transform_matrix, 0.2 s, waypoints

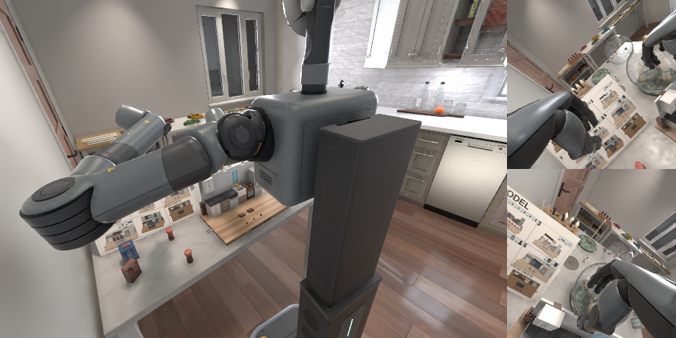R 520 147 1140, -2 0 -100, 100 3 -2, 49, tips 17 14 124, 26 79 125, 6 79 124, -13 41 66. L 458 380 1204, 1 1 -100, -100 0 -1, 18, tips 17 -30 123, 25 -64 125, 6 -64 124, -13 -40 67. Base. Camera -346 388 1524, 79 -42 -45, -49 -87 -5
right matrix: -0.032 0.999 -0.015 0.520 0.999 0.032 -0.003 0.147 -0.002 -0.015 -1.000 1.140; gripper: 0.049; thumb: 0.017 0.014 0.124; index: 0.026 0.079 0.125; middle: 0.006 0.079 0.124; ring: -0.013 0.041 0.066
left matrix: -0.004 -1.000 0.013 0.458 -1.000 0.004 0.006 0.380 -0.006 -0.013 -1.000 1.204; gripper: 0.018; thumb: 0.017 -0.030 0.123; index: 0.025 -0.064 0.125; middle: 0.006 -0.064 0.124; ring: -0.013 -0.040 0.067
base: 0.000 0.000 0.000

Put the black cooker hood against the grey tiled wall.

right matrix: -0.032 0.999 -0.017 0.548 0.999 0.032 -0.004 0.107 -0.003 -0.017 -1.000 1.158; gripper: 0.050; middle: 0.006 0.079 0.125; ring: -0.013 0.040 0.066
left matrix: -0.004 -1.000 0.013 0.458 -1.000 0.004 0.007 0.379 -0.007 -0.013 -1.000 1.204; index: 0.025 -0.065 0.124; ring: -0.013 -0.040 0.066
